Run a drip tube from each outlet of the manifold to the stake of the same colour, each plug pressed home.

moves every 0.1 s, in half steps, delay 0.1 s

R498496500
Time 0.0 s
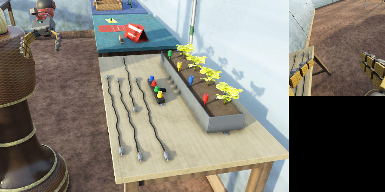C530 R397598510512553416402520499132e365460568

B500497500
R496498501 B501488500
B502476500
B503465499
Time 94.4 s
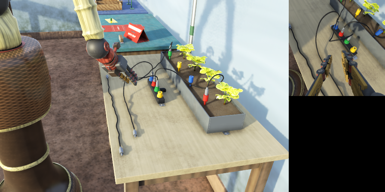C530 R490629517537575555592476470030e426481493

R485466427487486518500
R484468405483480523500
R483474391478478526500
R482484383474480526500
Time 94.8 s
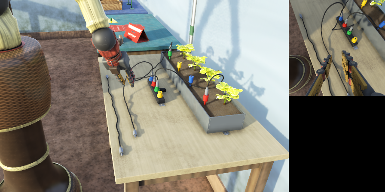C530 R487624501521584550598486483030e424477489

R482490381473482524500
R482500381470482519500
R484512381466484513500
R487524385463486508500
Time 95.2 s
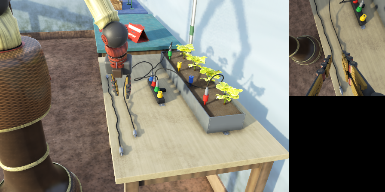C530 R484624472500596530600500499030e424478483

R489538390460486504500
R495552400458486500500
R499566411457486498500
R504572435465488497500
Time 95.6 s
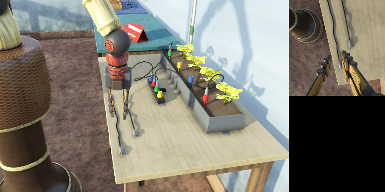C530 R483636449497600501600503508030e428485479

R507570454473490498500
R506556473484494498500
R502542486491498497500
R501526494496500499500
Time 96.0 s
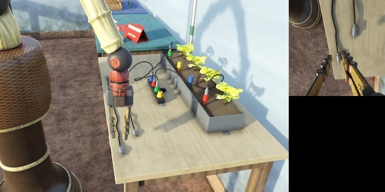C530 R485648442498599489599503512030e432493478

R498516498
R500506500
R498500500
hold
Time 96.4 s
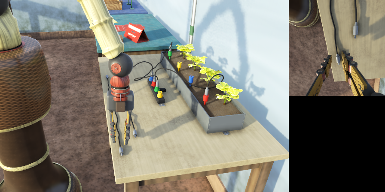C530 R485652441498599488599503512030e434497477

hold
R498498500500498498492
R498502498502496498500
R497506496502496500500
R497506496502496500500
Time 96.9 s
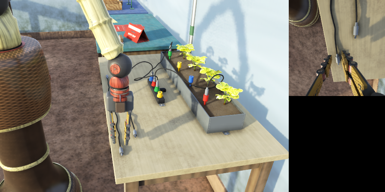C530 R485653441499599489599502514030e434497476

R497506496502494498500
R496506499502494498500
R496506499
R498506498500496500500
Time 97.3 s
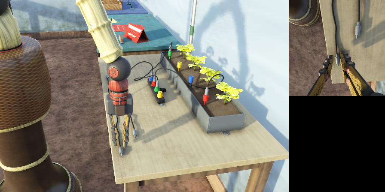C530 R485655440500599490598501517022e434498475

R498506498502494498500
R498506498502496498500
R498504498
R498506500500498500500
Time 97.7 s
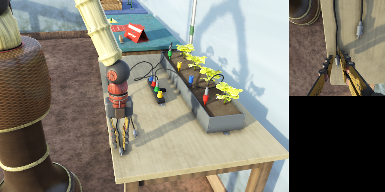C530 R485657440501600491598501520022e434500474

R498506500
R498506500
R496506501
R496508501
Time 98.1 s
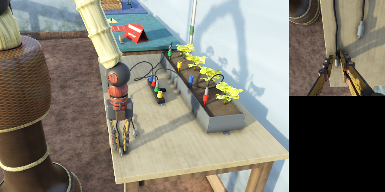C530 R485659440501600491598501521022e435502474

R496506501
R496496501
hold
hold
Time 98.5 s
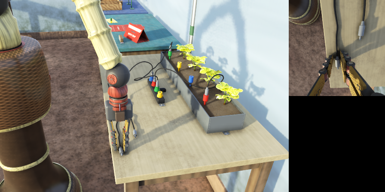C530 R485659440501600491598501521022e435502473

hold
hold
hold
R498496500500500500478
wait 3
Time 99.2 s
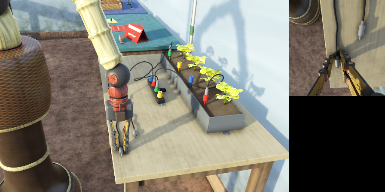C530 R485659440501600491598501521022e435502474

hold
hold
hold
hold
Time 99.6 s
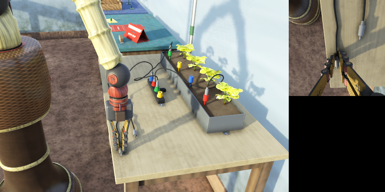C530 R485659440501600491598501521013e435502474

hold
hold
hold
hold
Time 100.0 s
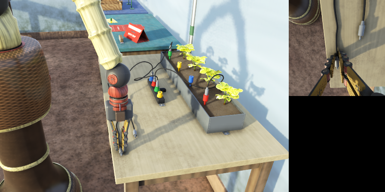C530 R485659440501600491598501521012e435502474

R498484502
R499468506500500498500
R503448518507506493500
R505434534516514487500
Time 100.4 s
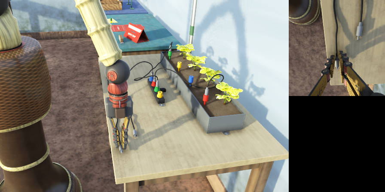C530 R486654441503600492598498519012e433497475

R510430553528520482500
R515436571535524476500
R518446580540526474500
R523454585542528473500
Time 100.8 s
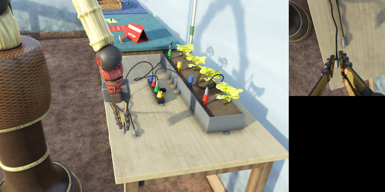C530 R489641456519597513598480500012e426486476

R526462589545526475500
R526468591545526475500
R526474591545526475500
R528476591547526475500
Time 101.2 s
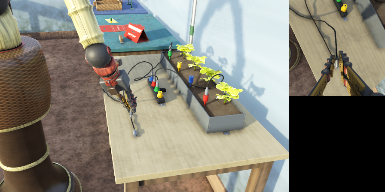C530 R494635473538586534592469476012e423485477

R530480591547526475500
R530486591547526475500
R530490591547526477500
R532492590547526477500
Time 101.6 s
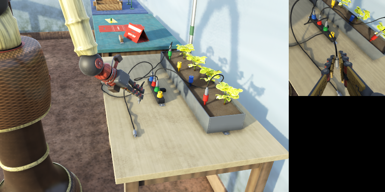C530 R501632493559563550579467448012e424491478

R534496588547526479500
R535502586547526479500
R539506583548524481500
R541510581546522483500
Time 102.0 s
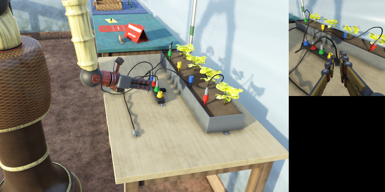C530 R509632512576535555563479425012e432504483

R541514571542520485500
R537518559535516489500
R531518544523510492500
R525514529513504494500
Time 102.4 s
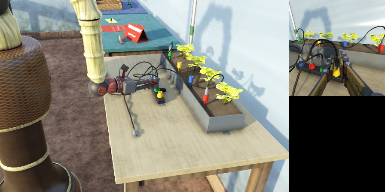C530 R518636526585513552552497415012e442523493

R517510518
R509506509
R503500506
hold
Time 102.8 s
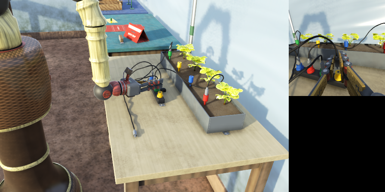C530 R522638529585509551551499414012e445529497

hold
R498496500
hold
hold
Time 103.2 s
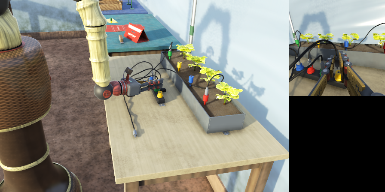C530 R522638530585509551551499414012e445529498

hold
hold
hold
hold
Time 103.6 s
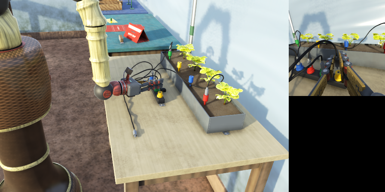C530 R522638529585509551551499414012e445529498

hold
hold
hold
hold
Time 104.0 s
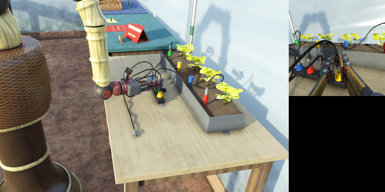C530 R522638529585509551551499414012e445529498

R496498499
R495502497
R495506497
R495506495
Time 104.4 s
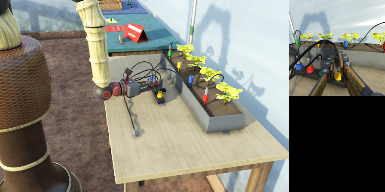C530 R522639529585509551552499414012e445530497

R497504496
R500504502
R503506504
R501506504
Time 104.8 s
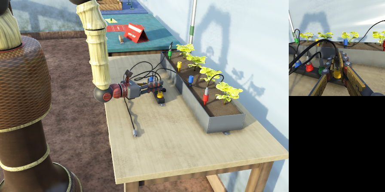C530 R522641529585509551552499414012e445532497

R498506502
R498494500
hold
hold
